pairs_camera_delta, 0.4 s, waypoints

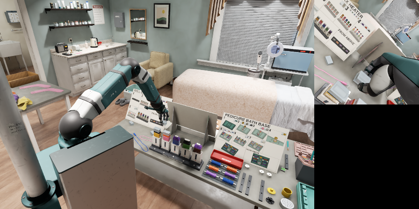R 43 125 1333, 0 89 45, 53 -39 76, 20, tips 15 30 124, 21 64 125, 4 65 125. Base. Camera 958, 1 -89 -46

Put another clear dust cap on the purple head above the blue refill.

position x=+0 y=+0 z=+0 rotation rx=-0.1 ry=+0.0 rz=+0.0 grip=-14 thumb thumb_x=+2 thumb_y=+15 thumb_z=-4 index index_x=+0 index_y=-11 index_z=-4 middle middle_x=+0 middle_y=-5 middle_z=-2 | base forward=-84 left=+0 turn_left=+0.1
